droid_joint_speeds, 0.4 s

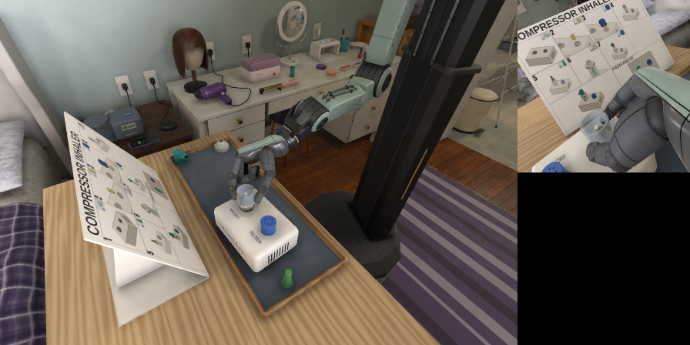R joints -36 4 94 -18 -39 88, 604 366 112, 33 74 -59, 91 -42 -3, 21, tips 21 28 148, 20 82 150, 8 54 76, -13 52 68. Torso joints 778. Camera 659 808 574, -14 -74 -66, -98 19 0

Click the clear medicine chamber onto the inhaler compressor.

[0.00, 0.01, -0.09, -0.02, 0.07, 0.03, 0.96, 0.000, 0.000, 0.000, 0.000, 0.000, 0.000, 0.000, 0.000, 0.000, 0.000, 0.000, 0.000, 0.000]
